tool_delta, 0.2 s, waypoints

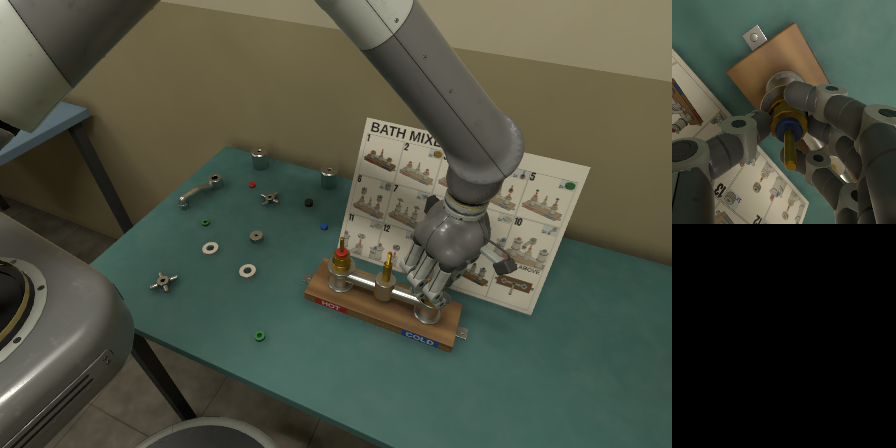R 186 542 408, -1 100 0, -86 -1 -51, 27, tips 0 -22 176, 30 9 174, 0 28 180, -30 8 174. Camera 661, 1 70 71, 100 -1 0

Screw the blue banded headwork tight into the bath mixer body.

R503501501500500500505t500498499i500505500m500504499r500505500
